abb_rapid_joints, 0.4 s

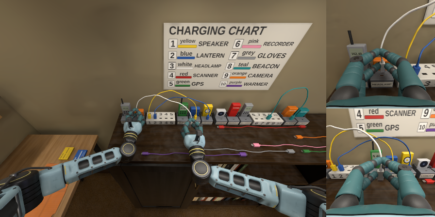R joints 30 42 -75 114 127 69 8, 535 -128 109, 100 0 0, 0 -100 0, 0, tips 19 -3 131, 19 6 132, -19 13 131, -19 -14 130. L joints 41 37 -78 93 127 58 20, 623 142 89, 100 -2 3, -2 -100 -1, 0, tips 19 2 131, 19 -7 132, -19 -6 130, -19 16 130. Torso joints 871. Base. Head 0 43. Camera 137 0 576, 73 0 -68, 0 -100 0
T_ROB_R: MoveAbsJ [30.3,42.4,-74.9,114.0,127.3,69.2,8.4], vmax, fine, tool0;
T_ROB_R: g_MoveTo 0.0;
T_ROB_R: Set_thumb [18.9,-2.9,130.8];
T_ROB_R: Set_index [18.6,6.2,132.1];
T_ROB_R: Set_middle [-18.6,12.7,130.6];
T_ROB_R: Set_ring [-18.6,-13.5,130.4];
T_ROB_L: MoveAbsJ [40.6,36.9,-77.7,92.9,127.0,58.3,19.7], vmax, fine, tool0;
T_ROB_L: g_MoveTo 0.0;
T_ROB_L: Set_thumb [18.7,2.3,131.2];
T_ROB_L: Set_index [18.6,-6.7,132.3];
T_ROB_L: Set_middle [-18.6,-6.1,130.0];
T_ROB_L: Set_ring [-18.6,16.2,129.8];
Set_torso [871.0];
Set_base [0.0,0.0,0.0];
Set_head [0.1,43.0];

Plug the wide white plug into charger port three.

T_ROB_R: MoveAbsJ [30.4,42.2,-74.9,113.9,127.3,69.3,8.3], vmax, fine, tool0;
T_ROB_R: Set_thumb [18.7,25.4,111.0];
T_ROB_R: Set_index [18.6,-35.9,96.3];
T_ROB_R: Set_middle [-18.6,-26.8,101.1];
T_ROB_R: Set_ring [-18.6,25.4,103.4];
T_ROB_L: MoveAbsJ [40.3,36.6,-77.8,92.2,126.4,58.1,20.4], vmax, fine, tool0;
T_ROB_L: Set_thumb [18.7,-26.6,110.5];
T_ROB_L: Set_index [18.6,35.3,97.7];
T_ROB_L: Set_middle [-18.6,30.1,101.0];
T_ROB_L: Set_ring [-18.6,-21.9,105.1];
Set_base [0.0,0.2,0.0];
